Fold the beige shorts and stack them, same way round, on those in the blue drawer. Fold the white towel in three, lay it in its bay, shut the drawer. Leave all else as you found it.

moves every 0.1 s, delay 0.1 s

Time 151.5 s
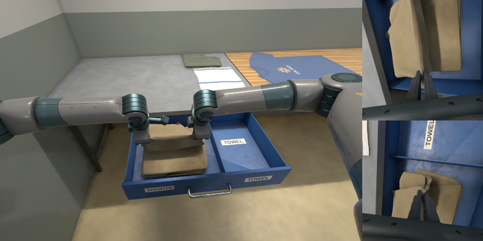C542 R517637376496593537510538408008e602559339 L465637371496593537509537408009e387564320 E493541

R503523474 L502523474
R503521475 L502521476
R502518477 L502518478
R502515479 L502515479
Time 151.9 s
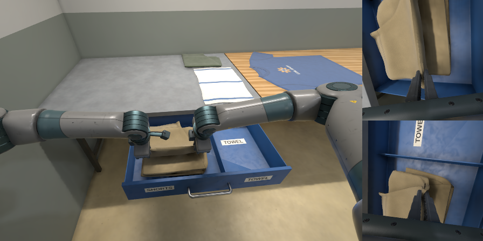C542 R518645368496593537510538408008e603565338 L465645363496593537509537408009e386569319 E493541

R502513480 L502513480
R502512481 L501512481
R502511483 L501511483
R502510485e501507499 L501510484
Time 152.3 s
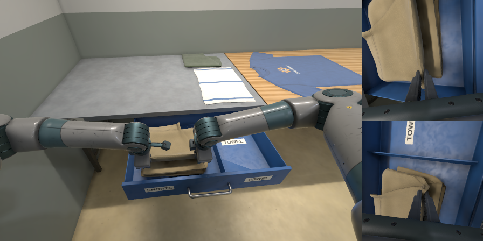C542 R518650361496593537510538408008e603569337 L466650356496593537509538408009e386574318 E493541

R502507489e501505499 L501507488
R501505491e500503500 L501504491
Re500502500
hold
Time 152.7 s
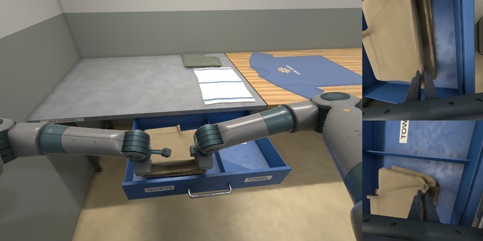C542 R519653357496593537509538408008e603571337 L466653352496593537509538408009e386576317 E493541

L500500498
hold
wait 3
R501499498
R501499497 L500499497
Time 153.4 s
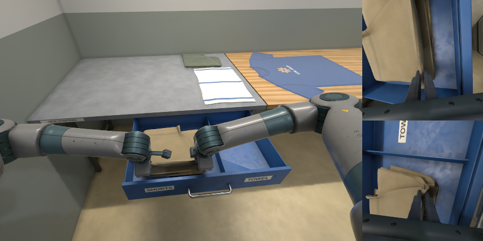C542 R519654357496593537510537408008e603571337 L467654352496593537509537408009e386577317 E493541

R501499496499500500500 L500499496
R501500495 L500500494499500500500
R501500493498500500500 L500500494498500500500
R501500492 L500500493
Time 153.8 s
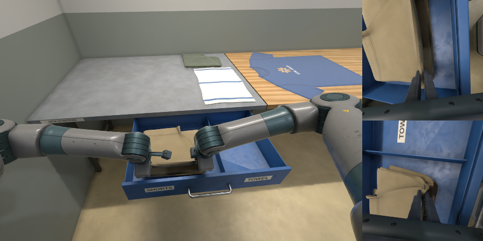C542 R519654356496593537510537408008e604571337 L467654351496593537509537408009e386577317 E493541

R501500492 L501500493498500500500
R501500493498500500500 L501500492
R501500494
L500499495499500500500
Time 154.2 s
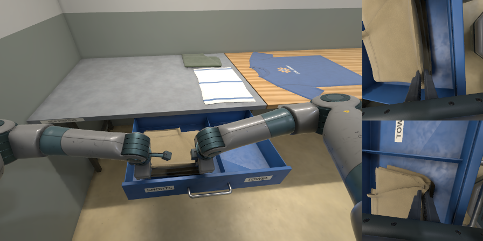C542 R519654354496594535510535407008e604572337 L467654349496594535509535407009e386577317 E493541

R500499497
hold
hold
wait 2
R500499499500501499536 L500500499500500500535
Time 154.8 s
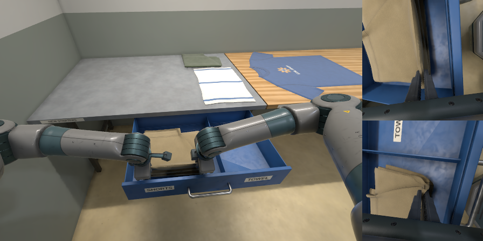C542 R519654353496594534510534407008e604572337 L467654348497594534509535407009e386577317 E493541

hold
hold
R500499500500500500500
hold
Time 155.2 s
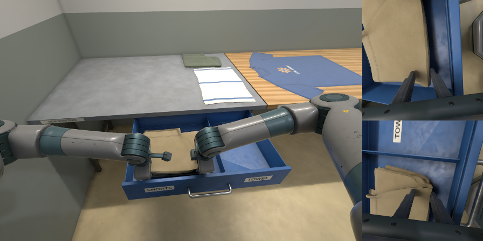C542 R519654353497594534509534407044e604572337 L467654348497594534509535407044e386577317 E493541

L500499499
hold
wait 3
R500499500 L500499501
hold
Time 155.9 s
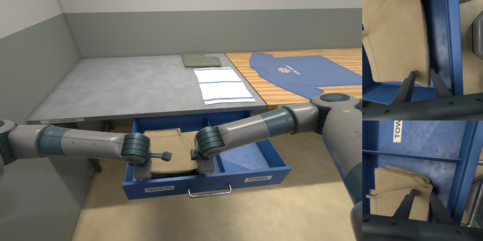C542 R519654353497594534509534407044e604572337 L467654348497594534509535407044e386577317 E493541

hold
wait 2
R500497498 L500497498
R500495497 L500495497
R500491495 L500490495
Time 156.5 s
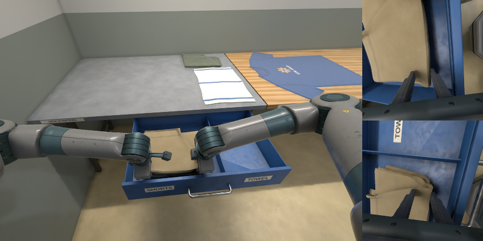C542 R519654353497594534509534407044e604571337 L467654348497594534509535407044e386577317 E493541

R500487494 L500487493
R500483492 L501483492e501488503
R501480491 L501481491
R501479491 L501479491
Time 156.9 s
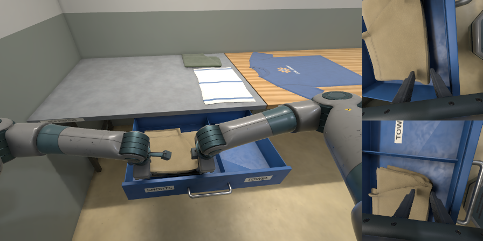C542 R519651352497594534509534407044e604570337 L467651347497594534509535407044e386575317 E493541

R501478492e500484502 L501478492
R500478491499500500500 L500477492499500500500
R500476492498500500500 L499476493497500500500
R499474492496500499500 L497474492495500500500
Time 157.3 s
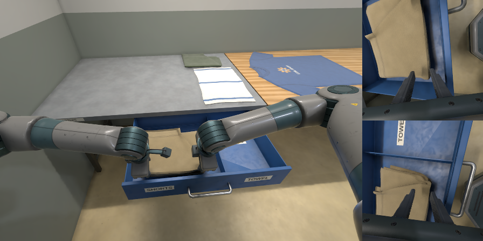C542 R520643349497594534509534407044e604565337 L467644344497594534509535407044e386570318 E493541

R499473492494500499500 L496473491494500499500
R498473492493500499500 L495473491493500499500
R498474491492500499500 L494474490493500499500
R497474491493500499500 L494474490493500500500
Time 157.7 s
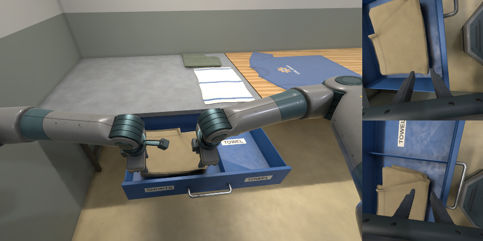C542 R519635347497596529509529405044e604559338 L466635342497596529509529405044e384564318 E493541

R497475490493500499500 L493475489493500500500
R496475489493500499500 L491475488493500499500
R495475488492499499500 L489475487492499499500
R494475488492499499500e495481502 L488475486492499499500
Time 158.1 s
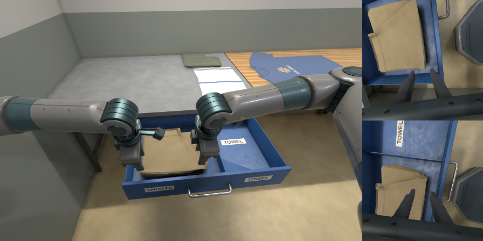C542 R518627344498598521510521403044e603553338 L464627338498598521509521403044e381559317 E493541

R493475487492500499500 L487475486492499499500
R493476487492500499500 L487476485492500499500
R492477486492500499500 L487477485492500499500
R493478488493499499500 L487479486492500500500
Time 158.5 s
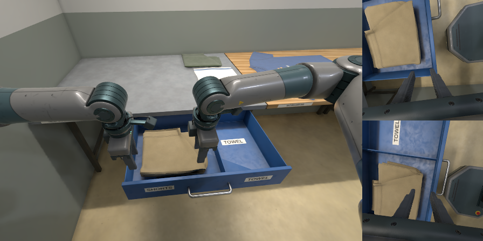C542 R516619340499599512510512401044e601547339 L460619334499599512511512401044e377553314 E493541

R493480488493499499500 L488480487493499500500
R494482490494499500500 L489482489494499500500
R495485491495500500500 L491485490495499499500
R496489493496500500500 L493489492496500499500
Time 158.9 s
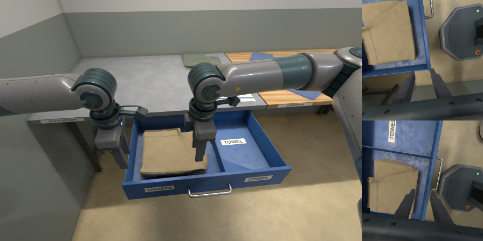C542 R514612337500600504511504401044e599543340 L456612330499600504511504401044e373550311 E493541

R497493495 L495492494497500500500e495494496
R499496497 L497495496
R500497498
hold
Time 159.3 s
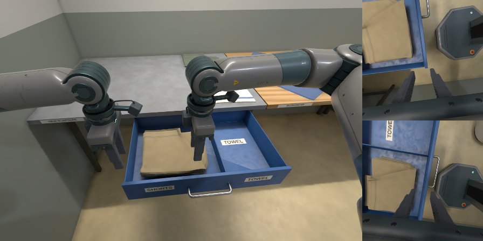C542 R513610335500600501511501401044e598542340 L454610328500600500511500401044e371548309 E493541

hold
hold
hold
B503497500
B508492500
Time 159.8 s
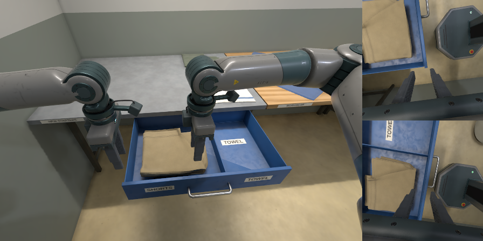C542 R513609335500600500511500401044e597542340 L454610328500600500511500401044e371548309 E493541

R501500500 B514487500
B520481500
B525476500
B530471500
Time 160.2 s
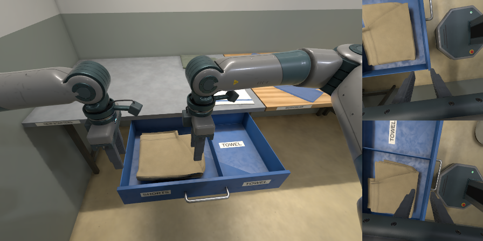C542 R513609335500600501511501401044e598542341 L454610328500600500511500401044e372548310 E493541

B535466499
B539462499
B543459500
B546456500
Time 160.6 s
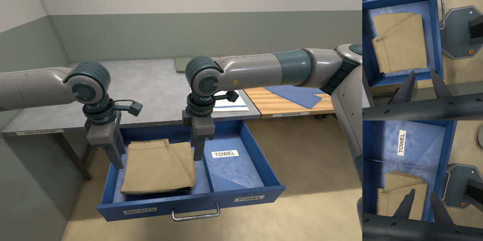C542 R513610335500600501511501401044e598542341 L454610328500600500511500401044e372548310 E493541

B548453499
B550451499
B552450500
B553450500
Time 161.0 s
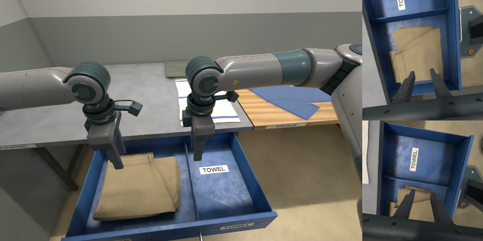C542 R513610335500600500511500401044e598542340 L454610328500600500511500401044e372548309 E493541

B552450499
B551451499
B550452500
B548454500
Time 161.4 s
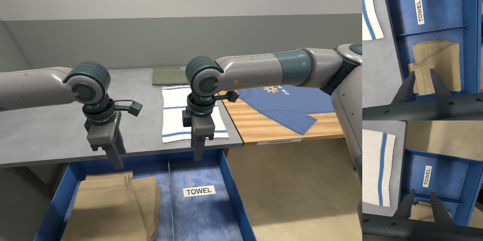C542 R513610335500600500511500401044e597542340 L454610328500600500511500401044e371548309 E493541

B545456499
B541460499
B538463500
B534468500
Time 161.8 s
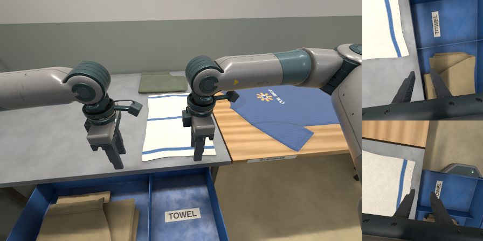C542 R513610334500600500511500401044e597542340 L453610328500600500511500401044e371547309 E493541

B529472500
B523477499
B518482500
B513488500
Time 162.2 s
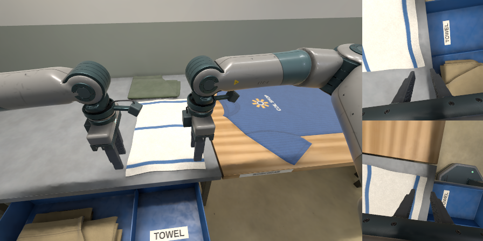C542 R513610334500600500511500401044e597542339 L453610327500600500511500401044e371547309 E493541

B507494500
hold
hold
hold
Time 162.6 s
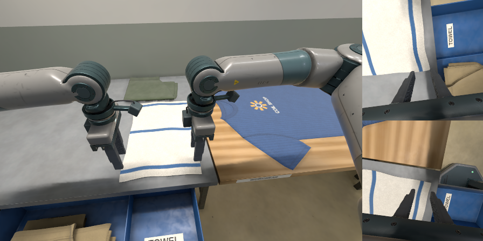C542 R513610334500600500511500401044e597542340 L453610327499600500511500401044e371547309 E493541

hold
hold
E504508
E514527
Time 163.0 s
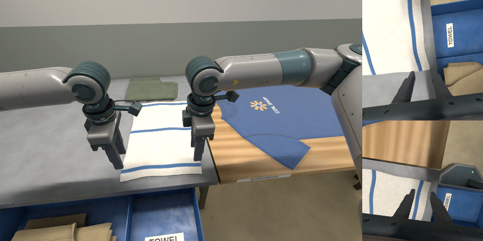C542 R513610335500600500511500401044e597542340 L454610328500600500511500401044e371548309 E493541

E525547
E529554
E521541
hold
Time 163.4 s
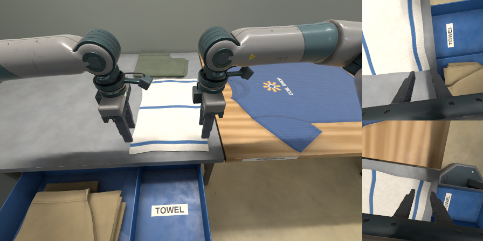C551 R521607335500600500503500400044e606539334 L462607333500600500503500400044e378545321 E498550

hold
hold
hold
hold
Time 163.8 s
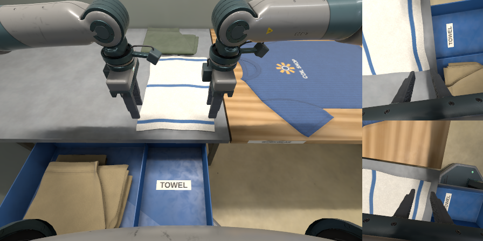C555 R525605335500600500499500400044e610538331 L466605336500600500499500400044e382543327 E500554

hold
R500501499500500500496 L500501499500500500496
R501504498 L500504499
R501509498 L501509498
R501514498 L501514498
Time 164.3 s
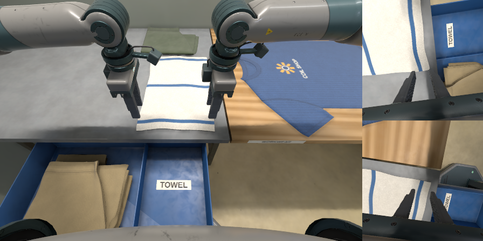C555 R525606335500600500499500400044e610538331 L466606336500600500499500400040e382544327 E500554

R502519498 L501518498
R502521498 L501521498
R502523497 L501523498
R502524497 L502525497
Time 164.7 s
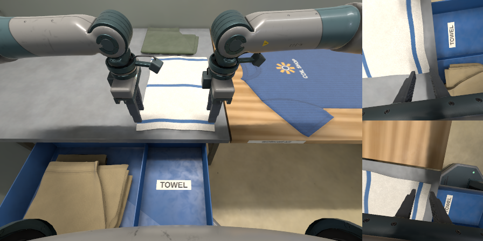C555 R526612335500600500499500400040e610542331 L466612335500600500499500400040e382547327 E500554

R502524497 L502524498
R502523497 L502523498
R501520498 L501520498
R501517498 L501517498
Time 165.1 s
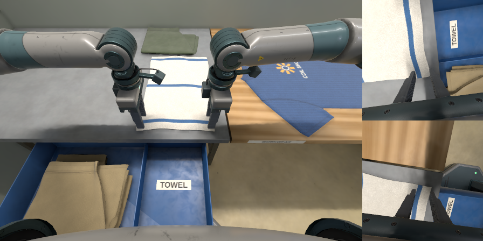C555 R526620334500600500499500400040e611547331 L466620335500600500499500400040e382553327 E500554

R500514499500500500500 L500513499
R500511499 L500510499
R500509499 L500508499
R500507499 L500507499
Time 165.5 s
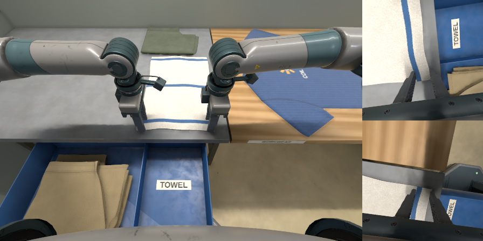C555 R526625334500600500499500400040e611551331 L466625335500600500499500400040e382556327 E500554

R500505499 L500505499
R500504499 L500504499
hold
R500504499 L500504499
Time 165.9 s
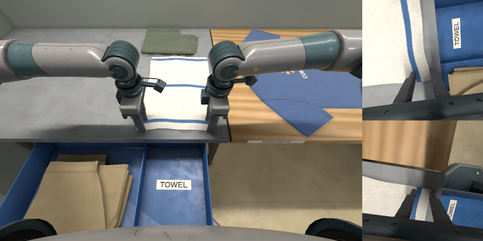C555 R526626334500600501499501400040e611552331 L466626335500600501499501400040e382557328 E500554

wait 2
R500503500499500500497 L500503500499500500497
R500503501 L500502501
R500502502499500500497 L500502502499500500497
R500502503 L500502503
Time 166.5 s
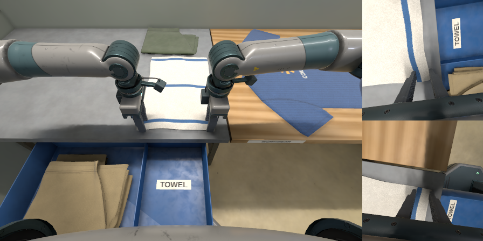C555 R526626335500600500499500400037e611552331 L466626335500600500499500400037e382557328 E500554

R500503503500500500497 L500503503500500500497
R500503503 L500503504
R501503503500500500497 L500503503500500500497
R501503503 L500503503
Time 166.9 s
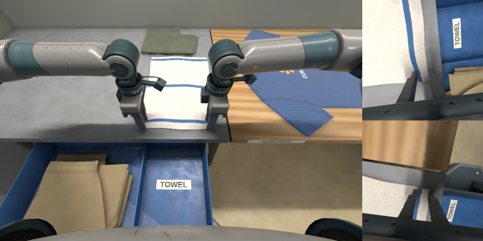C555 R526626336500600500499500400031e611552332 L466626336500600500499500400031e382557328 E500554

R501503503500500500497 L500503503500500500497
R501503503 L500503504
R501503503500500500497e500498500 L500503503500500500497
R500503504e498497501 L500503503
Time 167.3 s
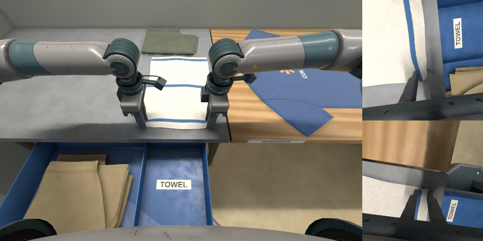C555 R526626336500600500500500400026e611552331 L467626337500600500499500400025e383557328 E500554

R500503504500500500497e498498501 L499503503500500500497
R500503503e499502501 L499503504e501501500
R501503503500500500497 L499503504500500500497e500498500
R501503503 Le500498500
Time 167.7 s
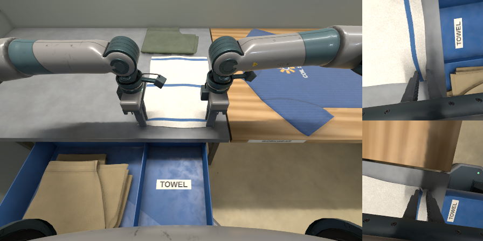C555 R526625338499600500500500400020e611550332 L467625338500600500499500400020e383557328 E500554

R501503502500500499497 L499503502500499500497
hold
R501503501500500500497 L499503501500499500497
hold
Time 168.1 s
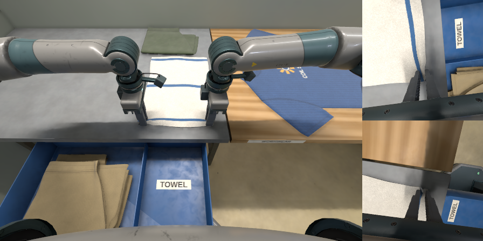C555 R526626338500600500500500400015e610551332 L467626339500600500499500400014e382556328 E500554

R501503500500500500497 L499503500500500501497
hold
R501503499500500499497
L499503500500500500497
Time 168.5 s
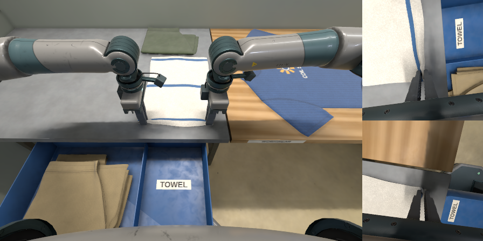C555 R526626338499600500500500400005e611551331 L467626339500600500500500400009e383556328 E500554

R501502499 L499502500
hold
R501501499 L499501500
R501498500 L499498500
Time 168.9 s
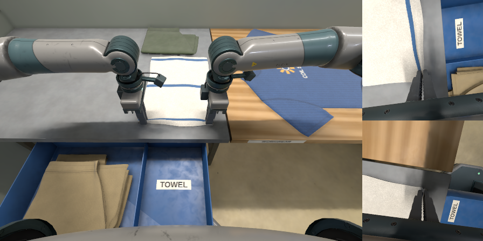C555 R526626338500600500500500400005e611551331 L467626339500600500499500400005e383556328 E500554

R501493501 L500493502500500501508
R501488504 L500487504
R501483507 L500483507
R501480510 L500480509
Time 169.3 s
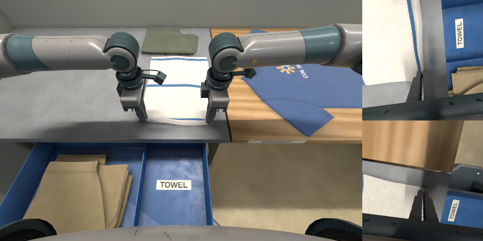C555 R526624339500600500500500400005e611550331 L467624340500600499499499400005e383555328 E500554

R501479512 L500479513501500500500
R501479515 L501479516
R501479518 L501479518
R502478521 L501479520
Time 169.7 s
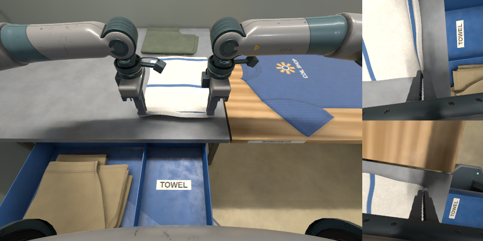C555 R527617343500600500500500400005e611546331 L467617344500600500499500400005e383551328 E500554

R502479523 L501479522
R502480525 L501479526
R502480528 L501480528
R502481531 L501481532
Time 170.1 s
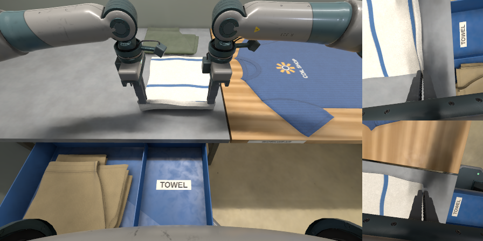C555 R527611351500600499500499400005e610543331 L467610352500600500499500400005e385548329 E500554

R502483535 L501484535
R502490537e491494504 L502489538
R502497539 L502497539
R503505538 L501504538
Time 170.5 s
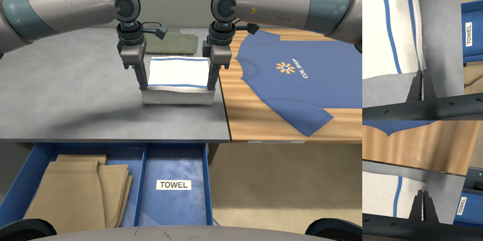C555 R528606363500600499500499400005e607540332 L468606364500600499499499400005e389545331 E500554

R503510536 L501511535
R502514532 L501514532
R501516529 L501516529e516507508
R501517526 L501517526
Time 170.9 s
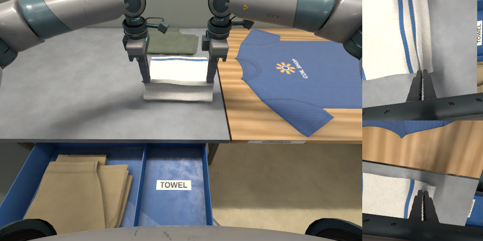C555 R528610376500600499500499400005e603543334 L469610377500600499499499400005e395547334 E500554

R502517524 L500518524
R502518521 L501518521
R502519518 L500518519
R501519516 L500518516
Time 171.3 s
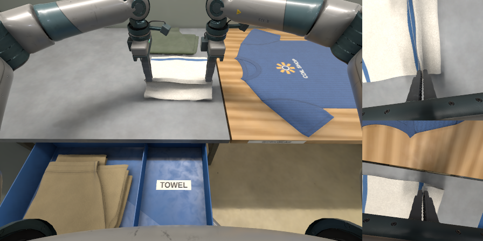C555 R529615383500600499500499400005e600545336 L469615383500600500499500400005e398549336 E500554

R501518514 L500518513
R501517511 L500518511
R501516507 L500517508
R501512504 L500513505
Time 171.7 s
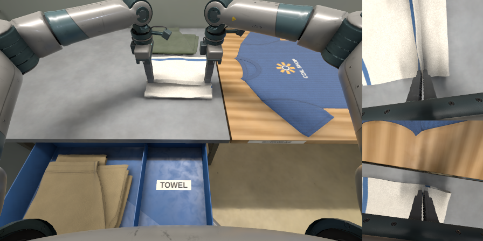C555 R529621387500600499500499400005e598549337 L469621388500600500499500400005e401553337 E500554

R501507502 L500507502
hold
hold
hold
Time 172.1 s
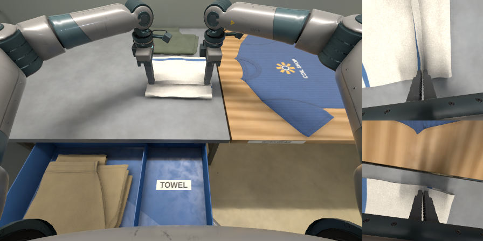C555 R529624389500600500500500400005e597551337 L469624389500600500499500400005e402555337 E500554

R501501499500500500540 L500500499500500500540
R501501499500500500540 L500500499500500500540
R500500499500500500540 L500500499500500500540
R499499499500500500539 L500499499500500500540
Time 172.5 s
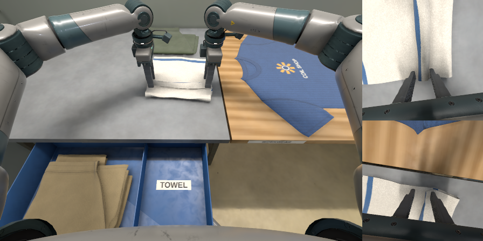C555 R529624389500600500500500400058e597551337 L469624389500600500499500400051e402555337 E500554

L500499499500500500533
hold
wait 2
R500497499501503500500 L501496499500502500500
R500494499501505500500 L501494499500505500500
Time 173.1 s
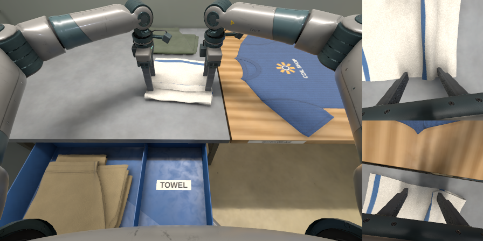C555 R529624389500600499500499400084e597551337 L469624389500600500499500400083e402555337 E500554

R500491499500507500500 L501492499500507500500
R499490498500507500500 L502492499500507500500
R497493496 L505493497
R494496492 L508496496
